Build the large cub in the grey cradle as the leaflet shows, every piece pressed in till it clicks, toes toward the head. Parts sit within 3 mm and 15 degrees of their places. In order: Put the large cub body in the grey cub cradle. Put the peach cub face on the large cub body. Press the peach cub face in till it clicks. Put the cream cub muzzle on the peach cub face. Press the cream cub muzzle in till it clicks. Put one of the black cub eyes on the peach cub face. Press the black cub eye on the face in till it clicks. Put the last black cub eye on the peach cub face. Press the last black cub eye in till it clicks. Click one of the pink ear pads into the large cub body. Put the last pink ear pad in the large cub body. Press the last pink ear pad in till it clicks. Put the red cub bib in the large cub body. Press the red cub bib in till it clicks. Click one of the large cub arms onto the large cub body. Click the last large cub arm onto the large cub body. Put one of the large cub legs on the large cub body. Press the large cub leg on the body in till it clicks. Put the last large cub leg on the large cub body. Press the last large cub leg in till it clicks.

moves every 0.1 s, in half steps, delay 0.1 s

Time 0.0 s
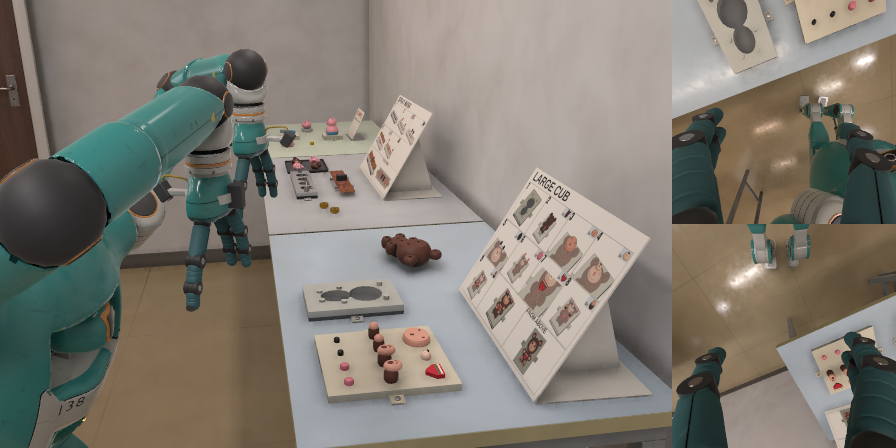C519 R455591457499600500526501597126t500425646i512574647m488574647e435544386 L457588538499600500474500403126t500575645i512426647m488426647e415546597

hold
B501502502
B502506507
B505511514
B507517521
B509523527
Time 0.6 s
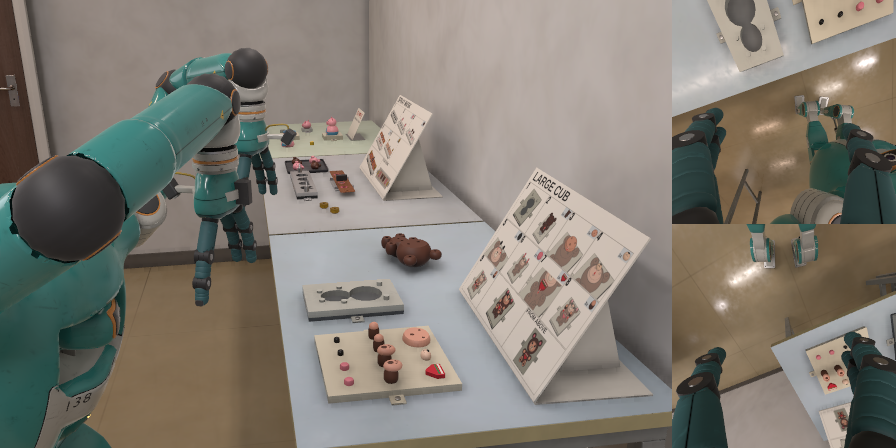C519 R459591463500600500522500598126t500425646i512574647m488574647e441544392 L457588545499600500478500403126t500575645i512426647m488426647e413546603

B511527533
B512531538
B513534541
B514535542
B514536544
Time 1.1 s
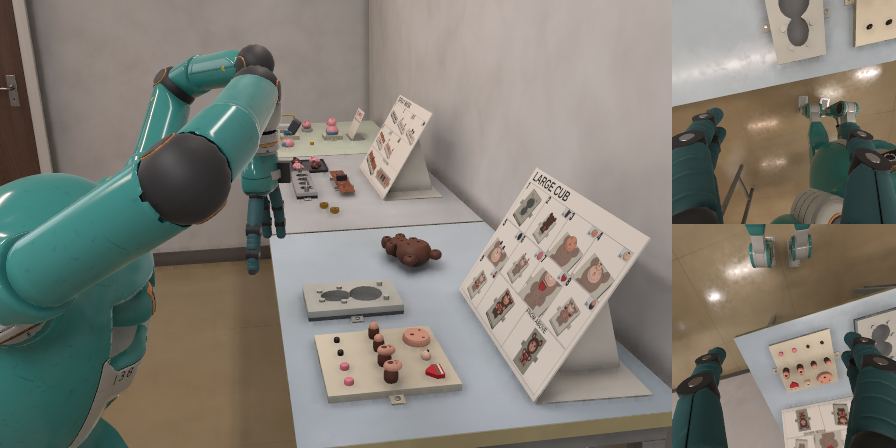C519 R469591489500600499509501600126t500425646i512574647m488574647e458544413 L458588570499600500490500400126t500575645i512426647m488426647e407546619

B513536544
B513535542
B513533540
B512530536
B510526532
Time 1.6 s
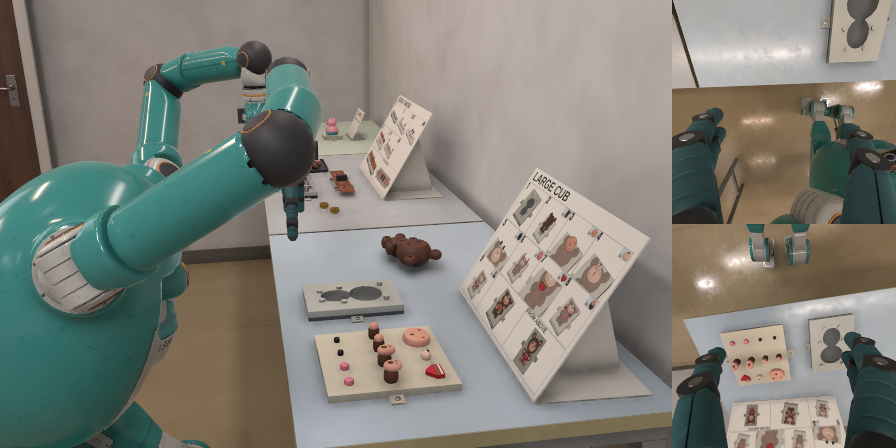C519 R478591523500600499494501600126t500425646i512574647m488574647e479544446 L453588600500600499506500400126t500575645i512426647m488426647e395546641

B508521526
B506516520
B504510513
B502505506
hold
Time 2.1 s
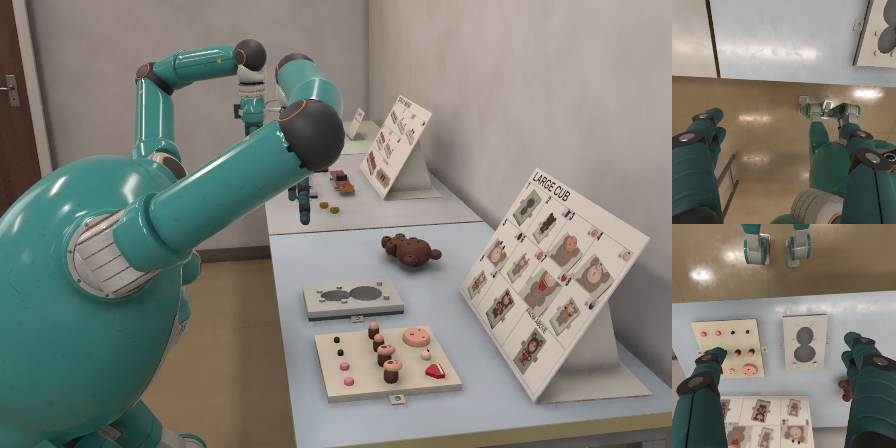C519 R480591539500600499486501599126t500425646i512574647m488574647e488544465 L449588615500600499514499401126t500575645i512426647m488426647e387546652

hold
hold
hold
hold
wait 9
Le507508507
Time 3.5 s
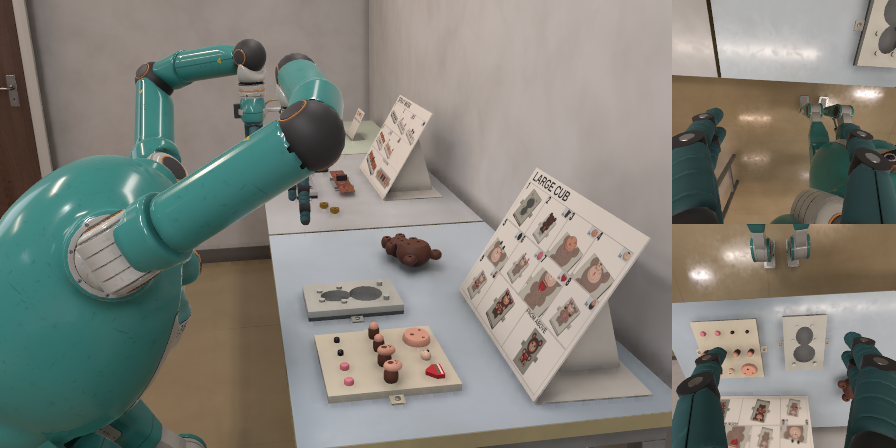C519 R480591539500600499486501599126t500425646i512574647m488574647e488544466 L449588615499600500514500401126t500575645i512426647m488426647e387546653

Le524528523
Le538546535
Le545552535
Le544548529
Le539538521
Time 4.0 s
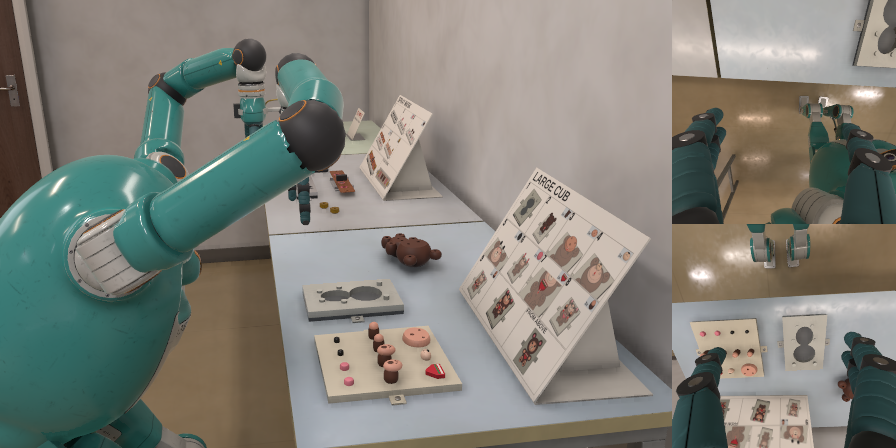C519 R480591539500600499486501599126t500425646i512574647m488574647e488544466 L449588615500600500514500401126t500575645i512426647m488426647e394554659

L499500498e530526514
Le520518509
L500502500
Le509508504
hold
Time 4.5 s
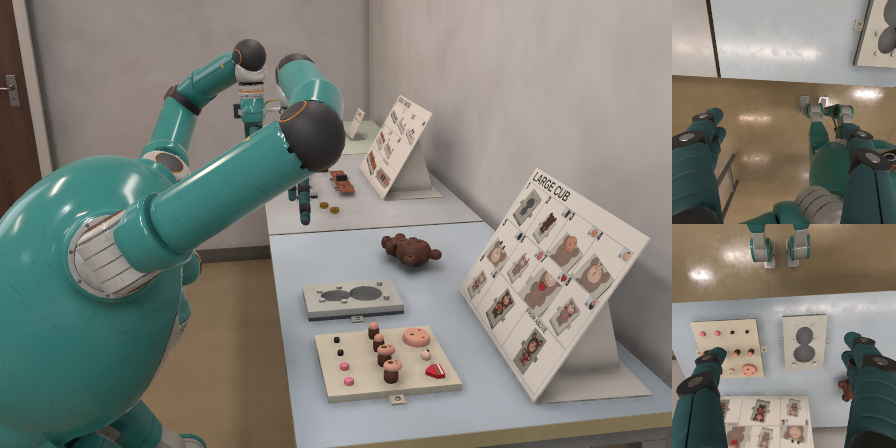C519 R480591539500600499486501599126t500425646i512574647m488574647e488544466 L449588615500600500514500401126t500575645i512426647m488426647e400561662

hold
Le507504503
hold
hold
L500500500498500501500
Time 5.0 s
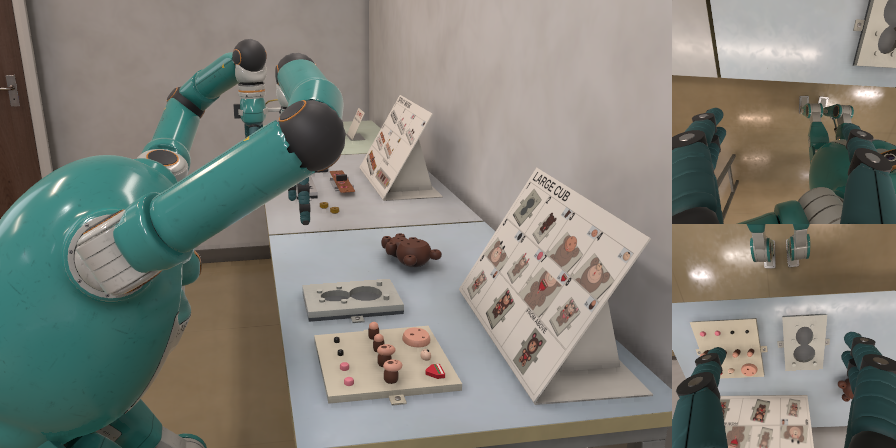C519 R480591539500600499486501599126t500425646i512574647m488574647e488544466 L449588615500600500514500401126t500575645i512426647m488426647e402562663

hold
hold
hold
Le505502504
hold
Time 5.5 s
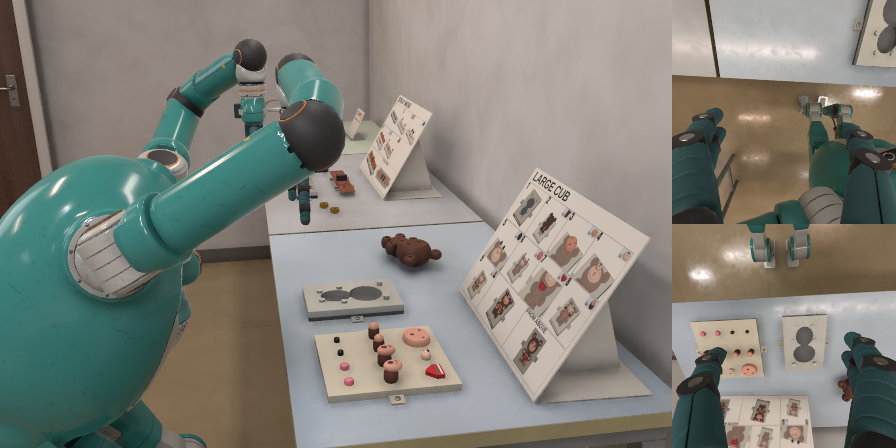C519 R480591539500600499486501599126t500425646i512574647m488574647e488544466 L449588615499600499514499401126t500575645i512426647m488426647e402562663

L499500498
hold
Lt500499500i500501500m500501500
R502500487 L509504499500504500500t500491500i500509500m500509500
R506500464 L525506499500508500500t500488500i500512500m500512500
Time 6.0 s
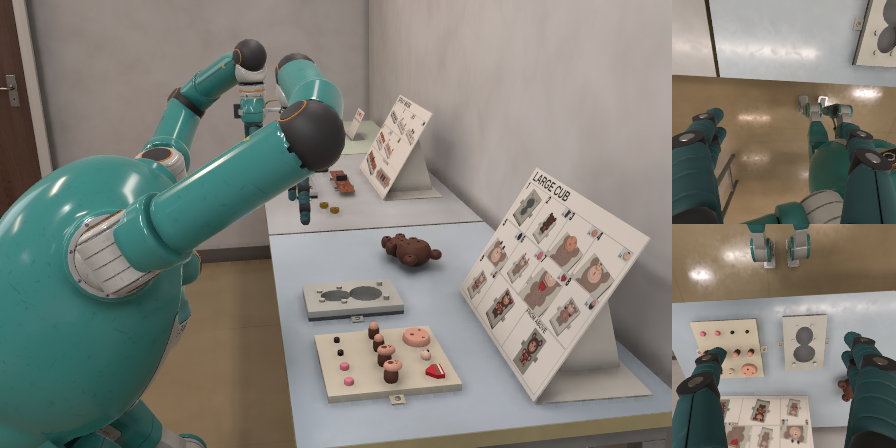C519 R480591539500600499486501599126t500425646i512574647m488574647e488544466 L449588615499600499513499401126t500574646i512427647m488427647e402562663

R511500437 L543510497500516500500t500489500i500511500m500511500e537498499
R514500416 L559516497502522499500t500497501i500502501m500502501e535486492
R514500404 L574520494502528499500t500486502i500510502m500510502e545478489
R514502400 L593524494502536499500t500500499i500502499m500502499
R515502399 L607528495502542499500t500500499
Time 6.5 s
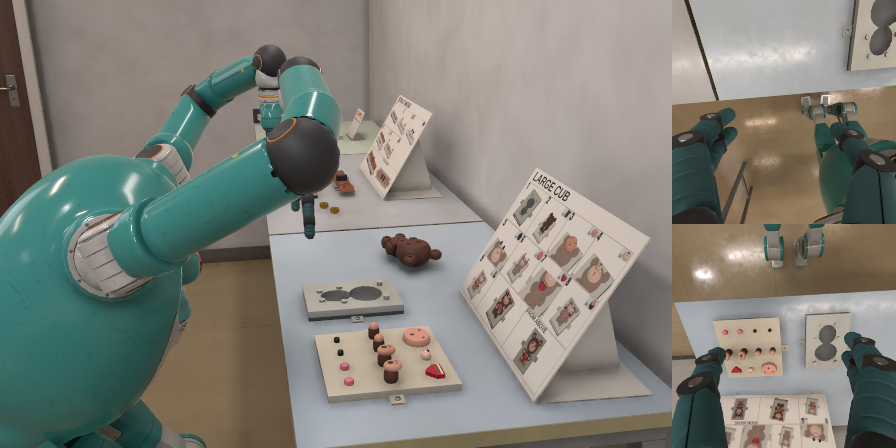C519 R482591519500600500486500599126t500425646i512574647m488574647e486547448 L462591614499600499496499400100t500558647i512441648m488441648e410561662

R517500398e461518406 L600528495502538499500t500497500i500503500m500503500
R514500404e455514415 L591528495502536499500t500479500i500515501m500515501
R510500414 L591526495502536499500t500501499i500498500m500498500e565492476
R508500434 L593526494500536500500e566498473
R507500458 L593526494499536498500e565502472
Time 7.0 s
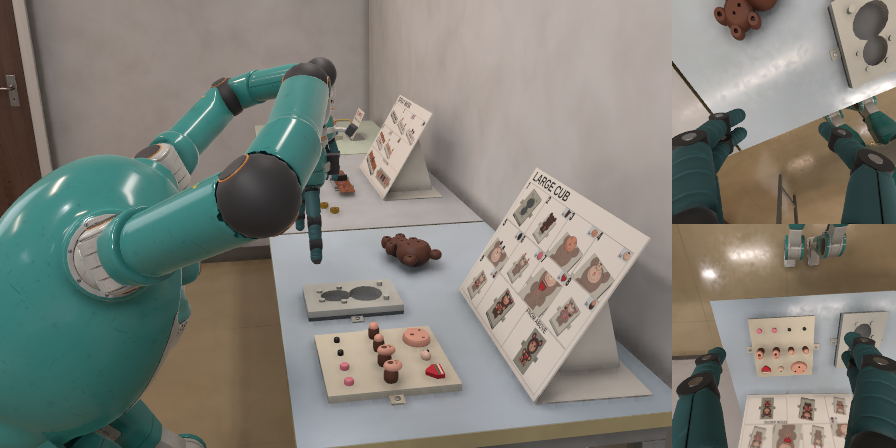C519 R486591493500600500486500599126t500425646i512574647m488574647e476552424 L489598612499600500461500408088t500552647i512447648m488447648e430557656

R504500479 L591528495501536497500i500496499m500496499e565506469
L591526495501536497500t500502500e563506466
R501500497 L591526495500536500500
L593526494500536500500
L593526494502536499500
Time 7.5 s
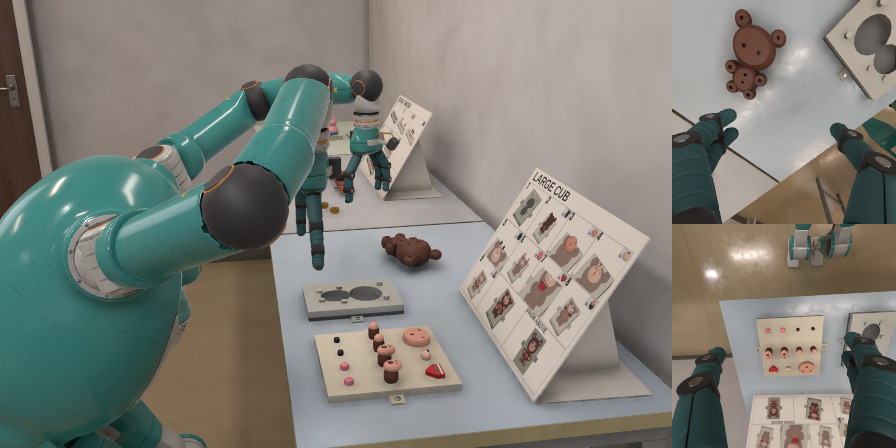C519 R487591489499600499486500599126t500425646i512574647m488574647e472554419 L514605610499600500432499426104t500561646i512440647m488440647e448558647

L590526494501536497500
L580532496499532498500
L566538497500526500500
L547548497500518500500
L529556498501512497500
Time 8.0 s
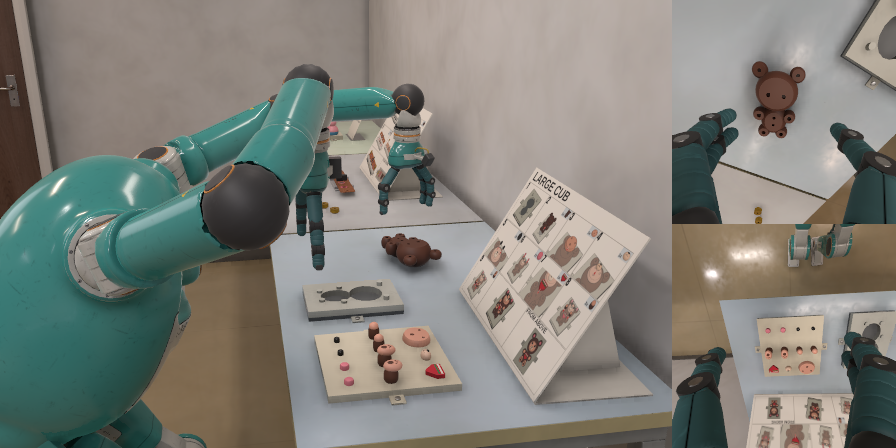C519 R487591489499600499486501599126t500425646i512574647m488574647e472554419 L536613608499600500414499449104t500561646i512440647m488440647e465564633

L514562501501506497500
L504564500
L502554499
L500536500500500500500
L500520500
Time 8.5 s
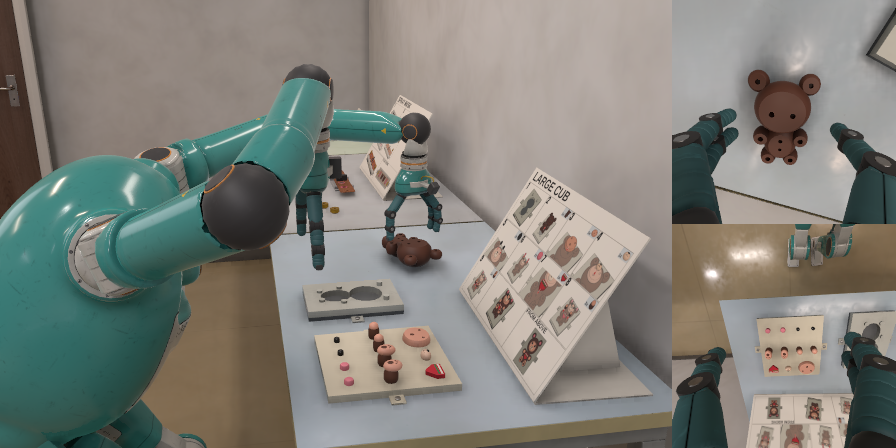C519 R487591489499600499486501599126t500425646i512574647m488574647e472554419 L539628608500600500412500452104t500561646i512440647m488440647e468572632

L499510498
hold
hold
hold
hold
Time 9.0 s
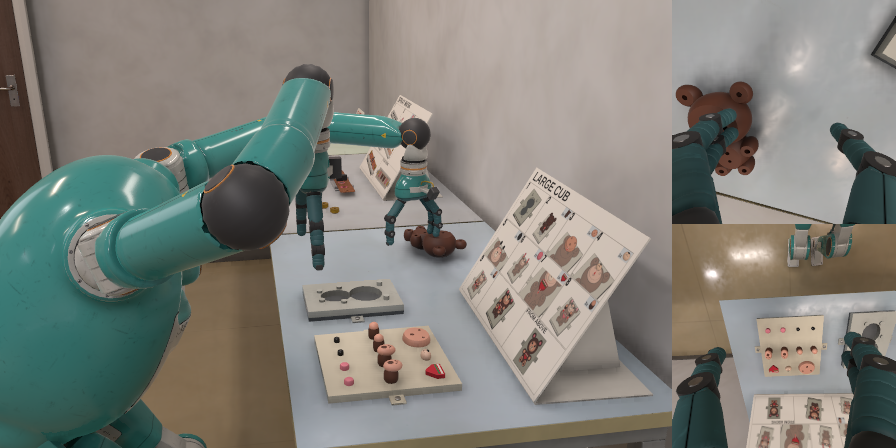C519 R487591489499600499486500599126t500425646i512574647m488574647e472554419 L539630608500600500412500452104t500561646i512440647m488440647e468573632

hold
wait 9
L515498512500496500500
L530498526500494500500
L543498535500492500500
L550496540500490500500
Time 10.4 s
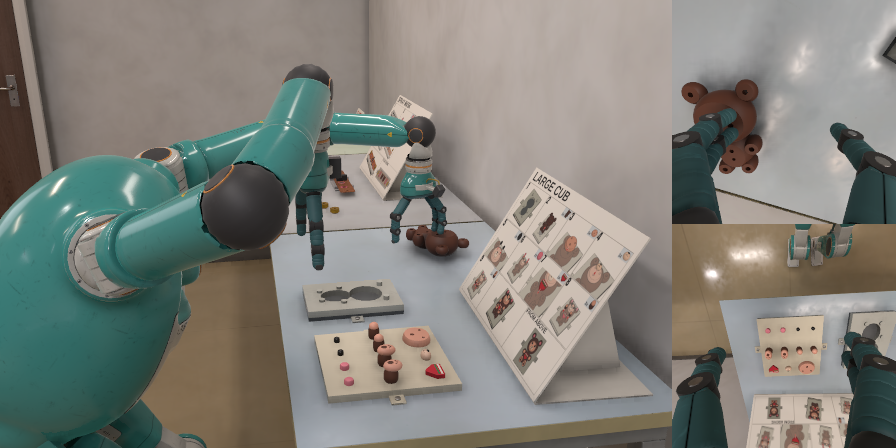C519 R487591489499600499486501599126t500425646i512574647m488574647e472554419 L543630612500600500414500450104t500561646i512440647m488440647e470574630

L548496536502490499500
L536498527502492499500
L526498519502494499500
L518496515
L508498509e519514436
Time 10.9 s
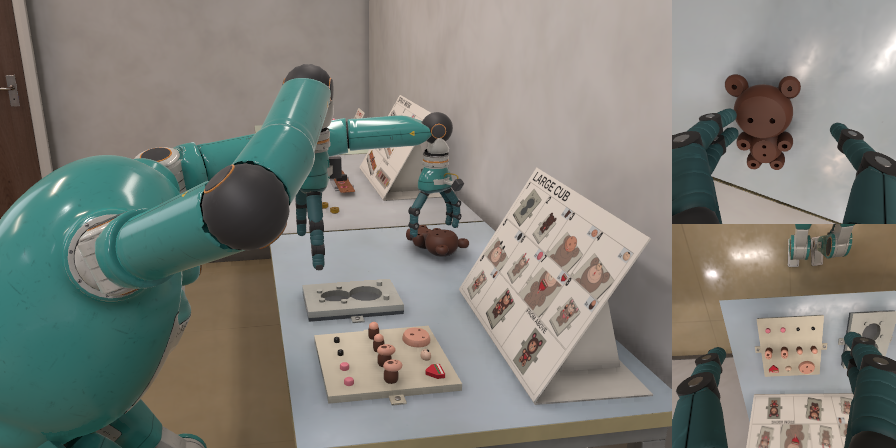C519 R487591489499600499486501599126t500425646i512574647m488574647e472554419 L553629619500600499418500443104t500561646i512440647m488440647e478578613

hold
hold
hold
L500500500500498500500
hold
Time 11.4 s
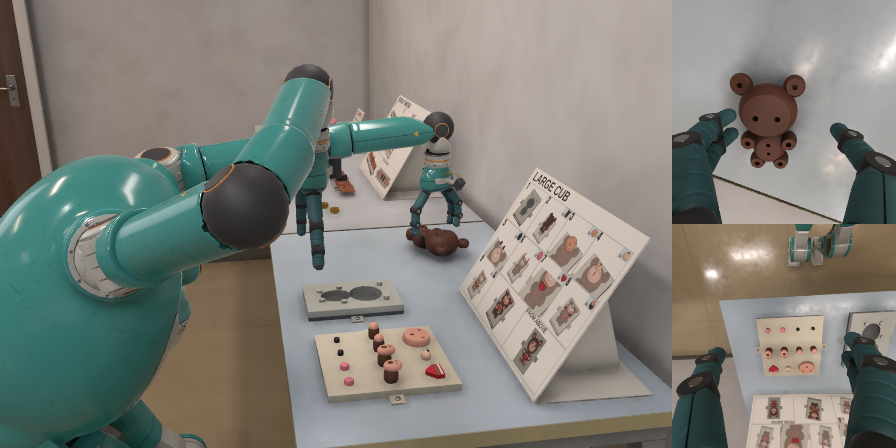C519 R487591489499600499486501599126t500425646i512574647m488574647e472554419 L554629620500600500418500443104t500561646i512440647m488440647e481579606

hold
B500501499
B501507495
B502515488
B504523482
B505527479
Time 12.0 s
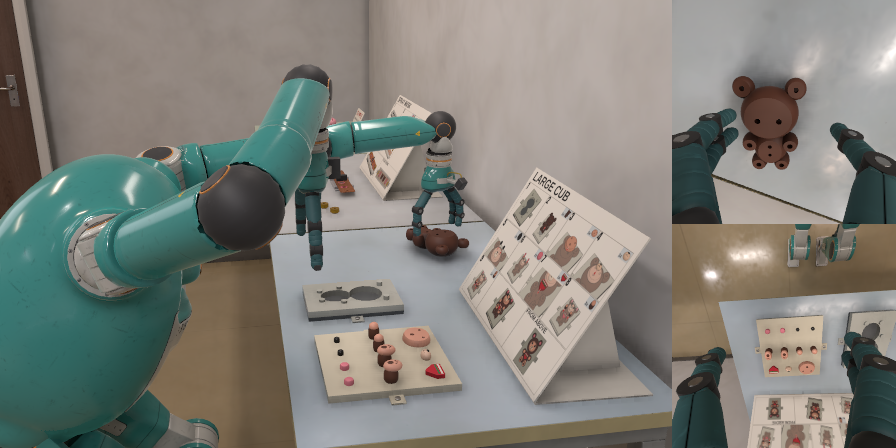C519 R486591490499600500487500599126t500425646i512574647m488574647e470554421 L556629620500600500417500444104t500561646i512440647m488440647e482579608

B505527479
B504524482
B503517487
B501508494
hold
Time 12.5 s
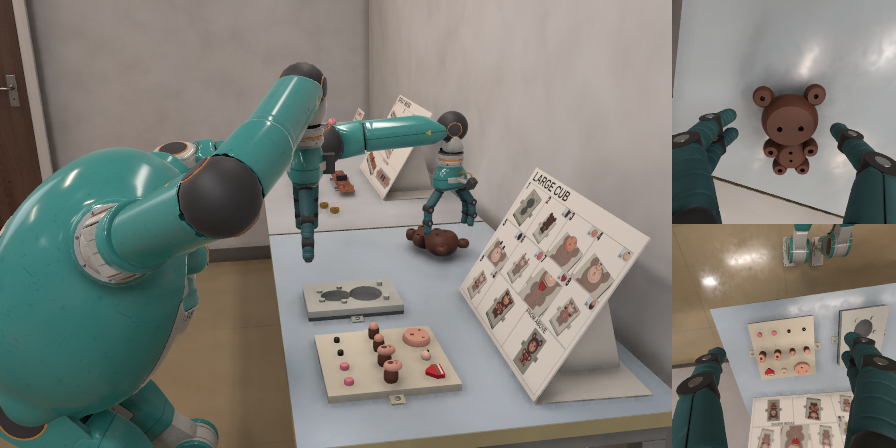C519 R484591497499600499494501600126t500425646i512574647m488574647e464554428 L562629622500600500413500450104t500561646i512440647m488440647e488579614

hold
hold
hold
hold
hold
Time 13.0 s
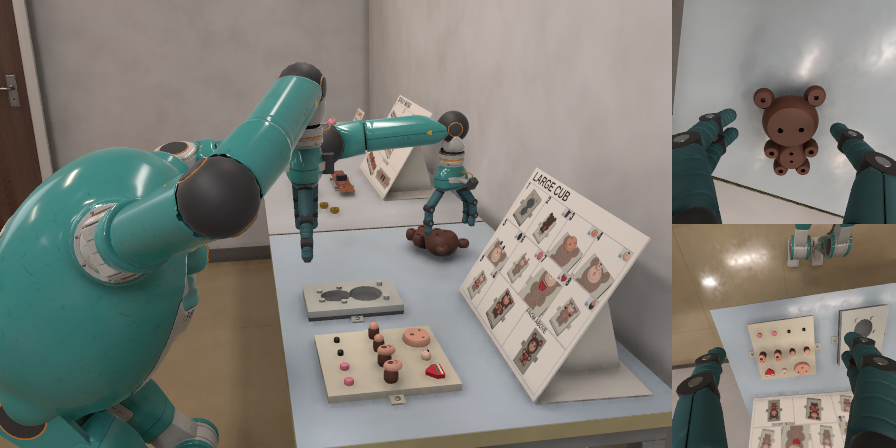C519 R484591497499600499494501600126t500425646i512574647m488574647e463554428 L562629622500600500413500450104t500561646i512440647m488440647e488579614

L495500503500494500500t500499500i500501500m500501500
L487502506500488500500
L482506509500484500500
L484510505500486500500
L491518501500492500500
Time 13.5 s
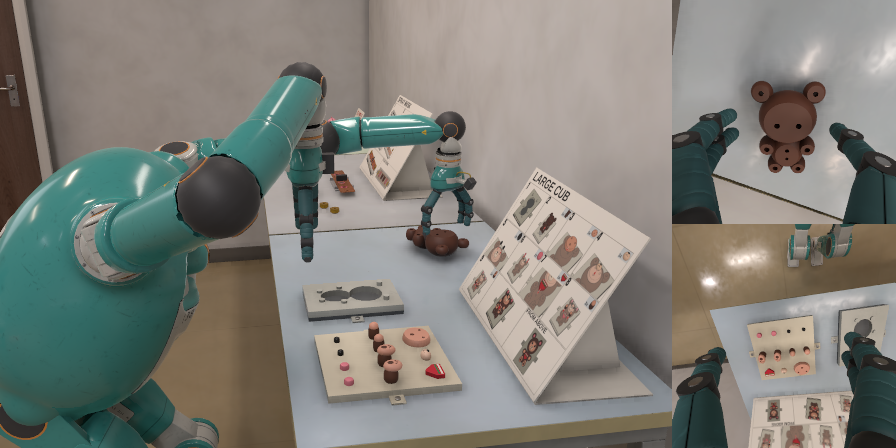C519 R484591497499600499494500600126t500425646i512574647m488574647e463554428 L560630623500600500417500444102t500560646i512441647m488441647e486578625

L496526500
L498530501
L501530502
L500530500
L500526500
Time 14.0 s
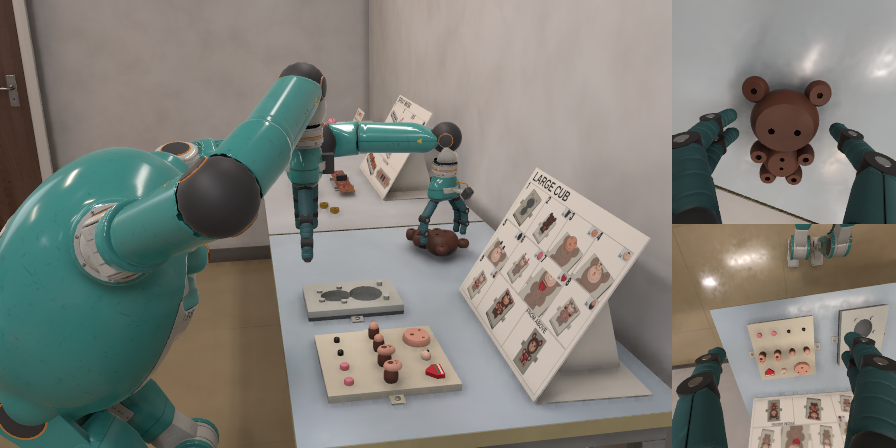C519 R484591497499600499494500600126t500425646i512574647m488574647e463554428 L559636623500600500419500441102t500560646i512441647m488441647e484581630

L500516500
hold
hold
hold
Lt500492500i500509500m500509500
Lt500489500i500512500m500512500
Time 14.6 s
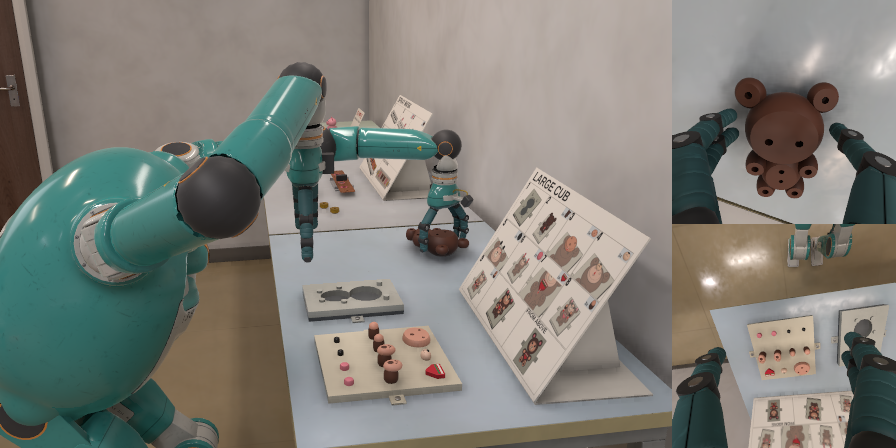C519 R484591497499600499494501600126t500425646i512574647m488574647e463554428 L559640623500600500419500441099t500559646i512443647m488443647e484583630

Lt500490500i500512500m500512500
Lt500493500i500505500m500505500
Lt500495500i500505500m500505500
Lt500498500i500504500m500504500
Li500507500m500507500
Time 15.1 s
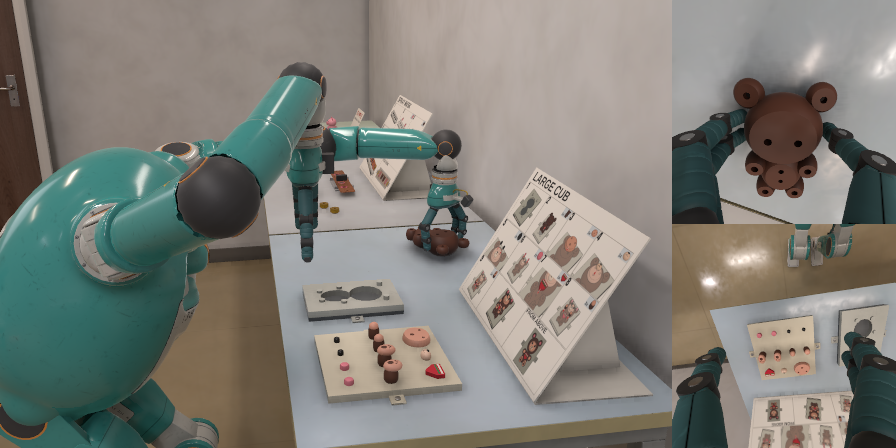C519 R484591497499600499494501600126t500425646i512574647m488574647e463554428 L559640623500600500419500441079t500549646i512453647m488453647e484583630

Lt500489500i500513499m500512499
Lt500481499i500517499m500517499
Lt500480499i500515499m500514499
Lt500475497i500519498m500519498
Li500519498
hold
Lt500478498m500518498
Lt500479498i500518498
L500492500t500480498i500517498m500517498
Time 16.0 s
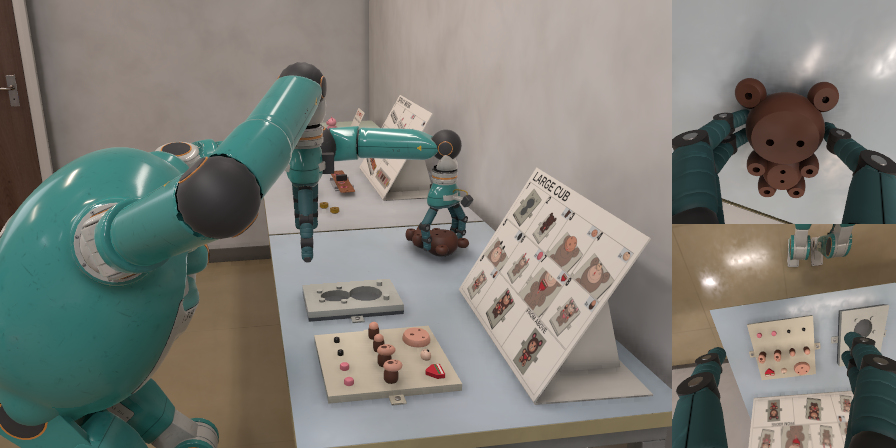C519 R484591497499600499494501600126t500425646i512574647m488574647e463554428 L559640623500600500419500441075t500549646i512457646m488457646e484583630

L500476500
L499454498500498500500m500516498
L497434495
L486436478500490500500
L466456453499476498500
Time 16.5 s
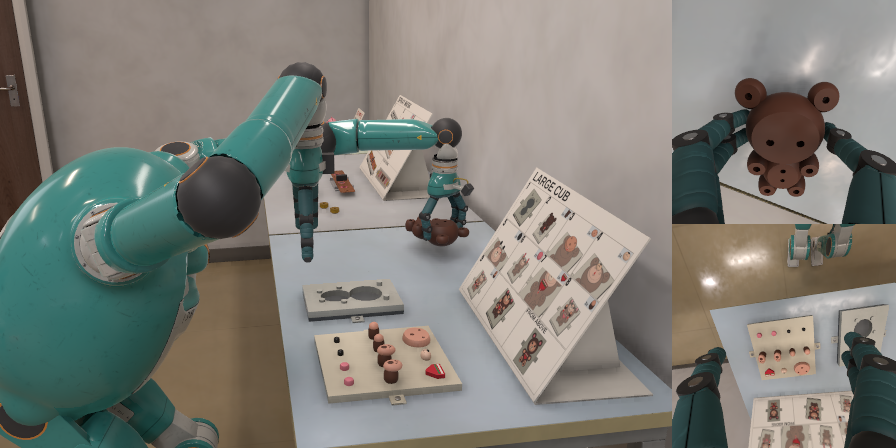C519 R484591497499600499494501600126t500425646i512574647m488574647e463554428 L558631623500600500420500440075t500549645i512457646m488457646e484578630

L451480432499468498500
L444492424500464500500t500481499i500516499
L442500421498462501500
L441502419498462501500
L441502419498462501500
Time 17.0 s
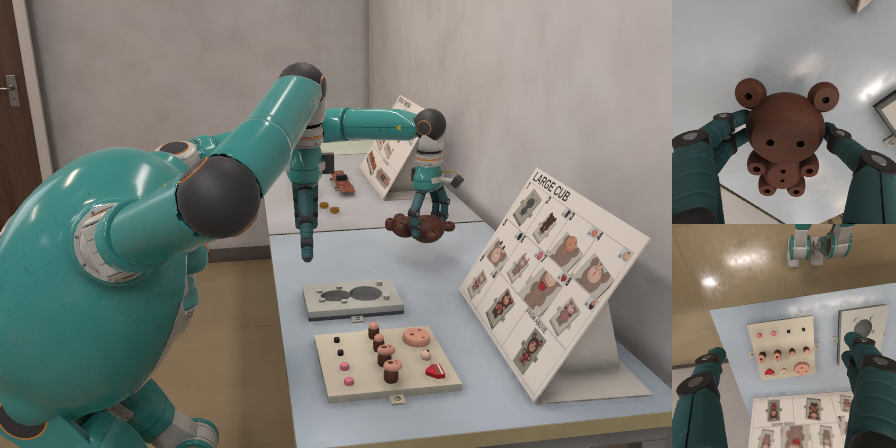C519 R484591497499600500494500600126t500425646i512574647m488574647e463554428 L545625606500600500440501420075t500549646i512457647m488457646e479573639

L442500421500462500500t500480498
L442500421500462500500e499482494
L442500421497462499500
L442500421498462501500
L442500421498462501500
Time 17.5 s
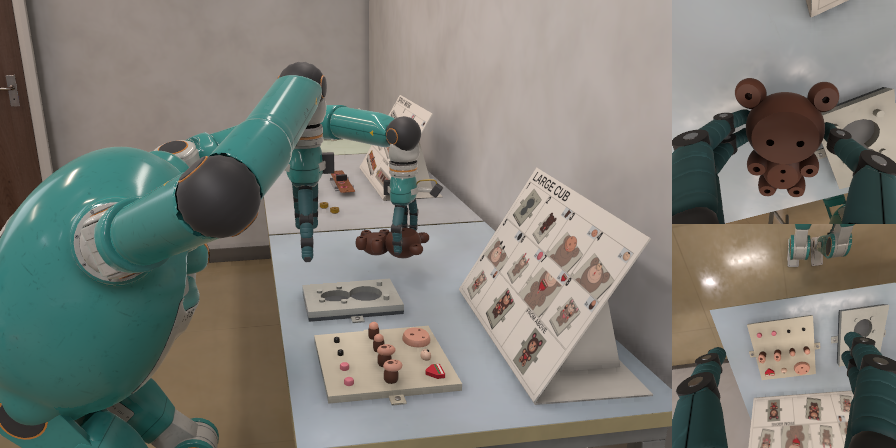C519 R484591497499600499494500600126t500425646i512574647m488574647e463554428 L529626584501600501471501404075t500549645i512457647m488457646e478570639

L442500421498464501500
L443500422498464501500
L450500430498468501500
L457500442498472501500
L469500458500480500500
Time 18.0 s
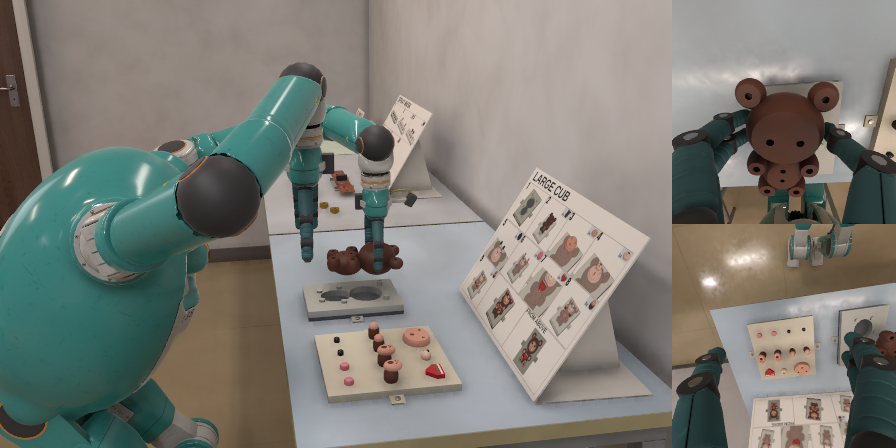C519 R484591497499600499494501600126t500425646i512574647m488574647e463554428 L513626564500600500504500400075t500549645i512457647m488457646e481568632

L482500474500488500500e504492483
L490500487498494501500e500492493
hold
L499498498
hold
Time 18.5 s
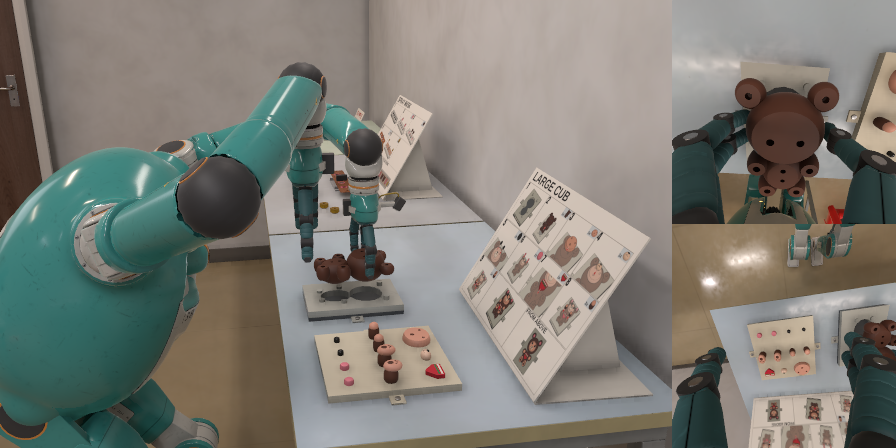C519 R484591497499600499494501600126t500425646i512574647m488574647e463554428 L508626557500600500515500401075t500549645i512457647m488457646e482566628

hold
hold
L499514503
L499530506500502500500
L499538506
L499536503
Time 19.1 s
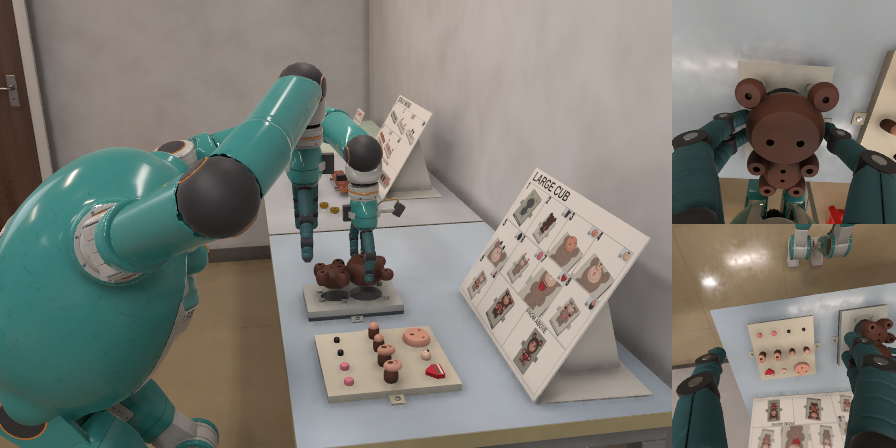C519 R484591497499600499494500600126t500425646i512574647m488574647e463554428 L508630558500600500514500401075t500549645i512457647m488457646e483568628

L498532501
L500524500
L500518500
L500514500
L500508500
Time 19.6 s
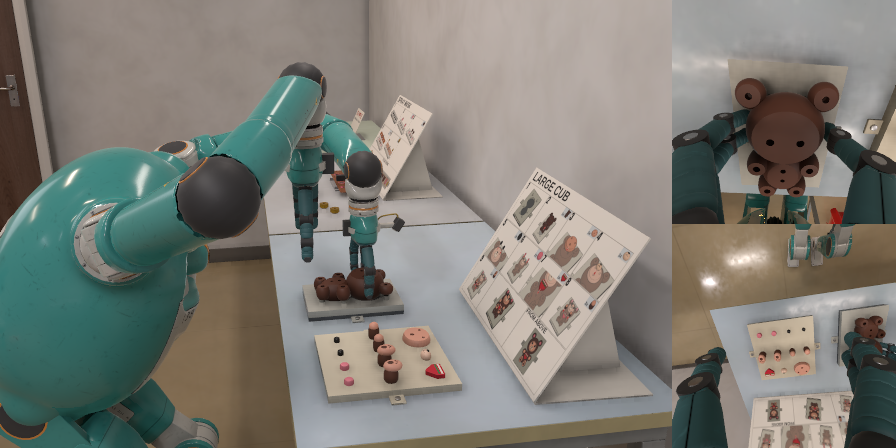C519 R484591497499600499494501600126t500425646i512574647m488574647e463554428 L508637558500600500514500401075t500549645i512457647m488457646e483572629

hold
hold
R511510503500510500500t500508500i500492500m500492500 Lt500490500i500509500m500508500
R524520509500522500500t500512500i500488500m500488500 L500498500t500501500i500501500m500500501
R538530512500534500500t500511500i500489500m500489500 L500484500t500502500i500499500m500499500
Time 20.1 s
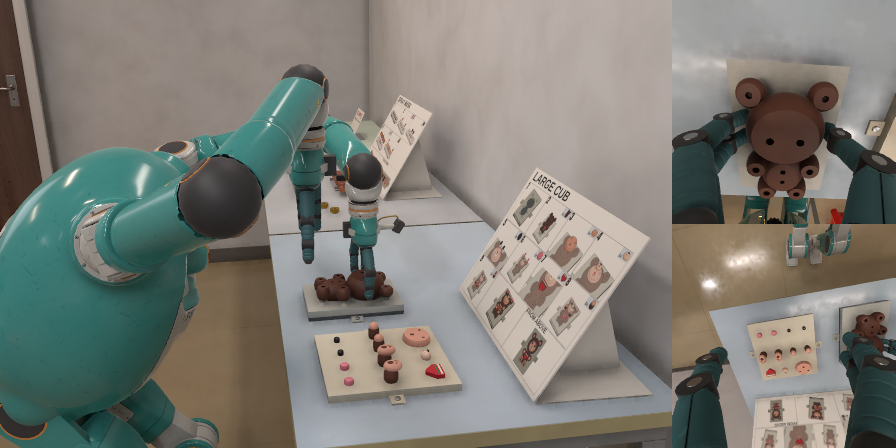C519 R487593498499600499502501600117t500432646i512566647m488566647e465554429 L508638558500600500514500401077t500550645i512456647m488456647e484572629

R548540517500544500500t500509499i500490499m500490499 L500464500t500502500i500497500m500498500
R559548520500554500500t500507500i500489500m500489500 L500440500t500503500i500496500m500496500
R565554521502560499500t500506500i500489500m500489500 L498424504t500507500i500491500m500490500
R567556522502562499500t500506500i500488500m500488500e529512524 L491418520t500506500i500491500m500490500e481454514
R567556522502562499500t500507500i500489497m500489497e529510529 L484422538t500503500m500493500
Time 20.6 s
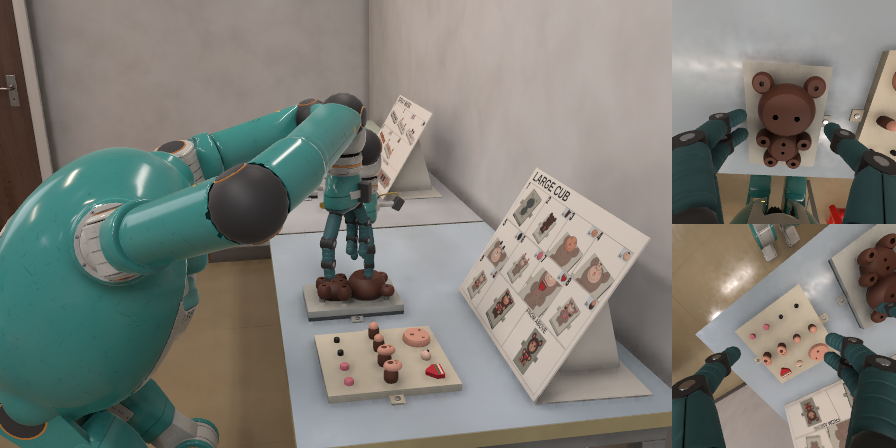C519 R500605502499600500545501589092t500443646i512552647m488552647e471558434 L508624559500600500514500401089t500555646i512449647m488449647e482567629

R567554522501564497500t500507500i500489493m500489493 L471440560
R567556522499564498500t500508500i500488488m500488488 L463462577t500499500
R567556525500562500500t500508497i500495493m500495493 L461474585
R566556523502560499500t500509494i500496494m500496494 L459478586
R561552519501556497500t500509490i500499497m500499497 L461478585
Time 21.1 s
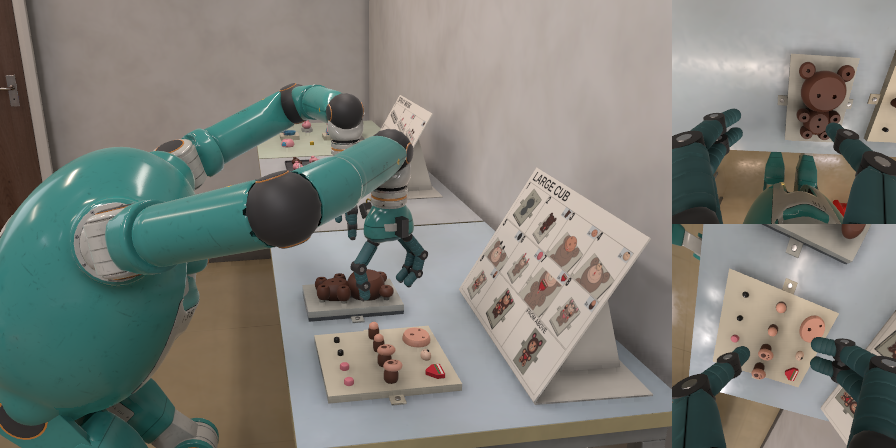C519 R519620509499600500588501548064t500455644i512536637m488536637e480562443 L499611578500600500514499401094t500556646i512445647m488445647e471560645

R550548516499548498500t500505494e523514533 L461478585
R536548513500534500500t500504494 L459478586
R521548508502520499500t500504498i500499500m500499500 L459480586e422496560
R511550503501510497500t500507501i500495499m500495499 L459480586
R506548501t500500499i500501500m500501500 L460478583
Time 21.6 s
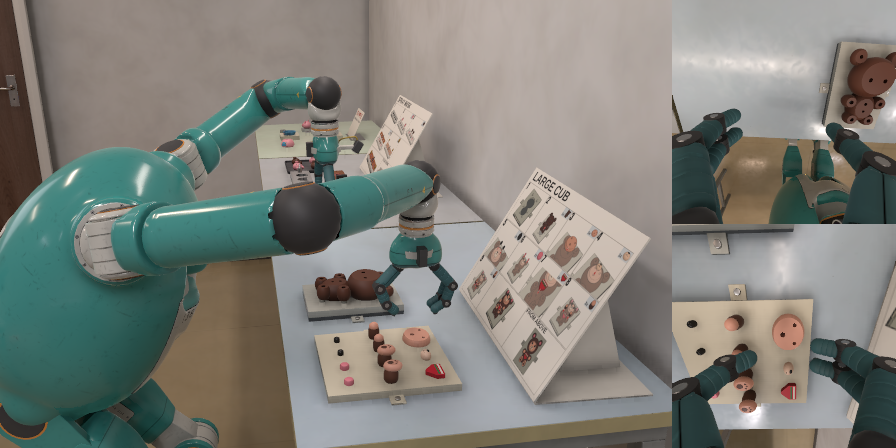C519 R529634512500600500599500517053t500464635i512534634m488534634e486568450 L488606601501600499514499401094t500556646i512445647m488445647e452559663

R501542502t500499497i500501500m500501500 L463480577
R500528500t500498497 L470484566
R500516500i500501500m500501500 L479490546
L486492527
L494496513
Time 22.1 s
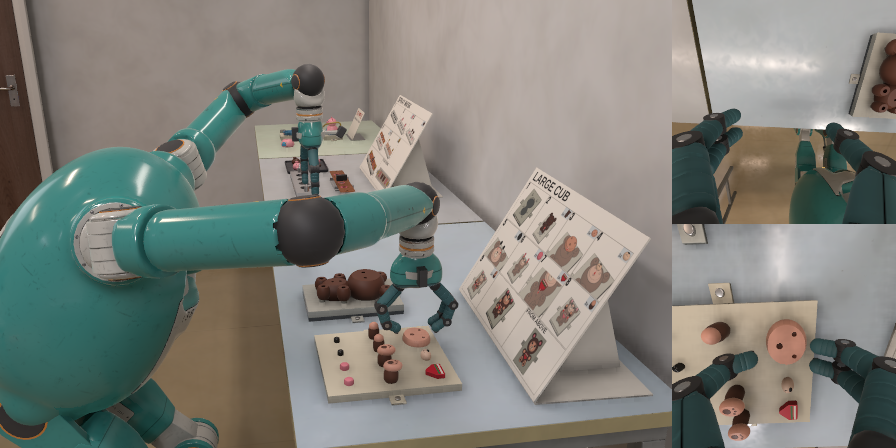C519 R530642512500600500599500516052t500465633i512534634m488534634e487572451 L480601618500600499514499401094t500556646i512445647m488445647e434561674

hold
hold
hold
R502510503500502500500 L500500500
R504522507
R501526506
